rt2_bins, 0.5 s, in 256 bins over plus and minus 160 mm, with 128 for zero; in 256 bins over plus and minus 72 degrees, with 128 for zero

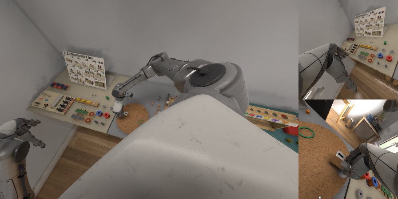R 500 -96 49, 10 7 -99, -55 83 1, 16, tips 16 34 134, 26 66 135, 7 66 135, -11 47 61. L 497 235 392, 0 0 -100, -100 0 0, 104, tips 9 10 133, 25 -112 135, 6 -113 135, -11 -113 131. Base. Head -44 60. Camera 103 -46 840, 36 -35 -87, -69 -72 0

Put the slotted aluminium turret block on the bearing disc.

0 127 128 119 129 127 128 251 128 128 128 128 128 128 128 128 128 128 128 128 128 128 128 128 128 128 0 128 128 128 128 128 128 128 128 128 128 128 128 128 128 128 128 128
